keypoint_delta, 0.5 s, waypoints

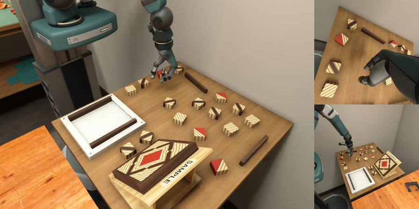R 4 489 705, -50 85 -14, 85 52 12, 15, tips 15 26 125, 15 68 126, 6 44 74. Base. Camera 575, 0 67 75, 100 0 0

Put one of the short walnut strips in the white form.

R649525604548509438536501456t500500500i500499500m500500500 B500500500
